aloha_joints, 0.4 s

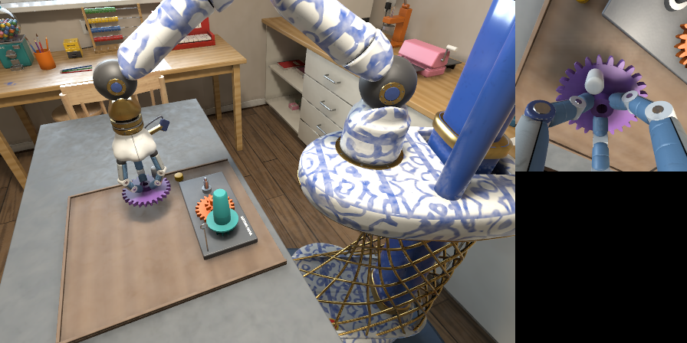R joints 8 48 24 84 -22 52 -95, 598 70 95, 1 0 -100, -46 89 0, 18, tips 0 -17 146, 15 9 146, -15 8 146. Torso joints 526. Base. Camera 335 614 570, -1 -78 -63, -100 0 0
[0.144, 0.833, 0.421, 1.466, -0.389, 0.911, -1.663, 0.13, 0.000, -0.017, 0.146, 0.015, 0.009, 0.146, -0.015, 0.008, 0.146, 0.526, 0.000, 0.000, 0.000]

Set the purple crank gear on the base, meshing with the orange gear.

[0.273, 0.591, 0.456, 1.865, -0.363, 0.765, -1.691, 0.02, 0.000, 0.007, 0.132, -0.015, -0.010, 0.122, 0.016, -0.007, 0.124, 0.526, 0.000, 0.000, 0.000]
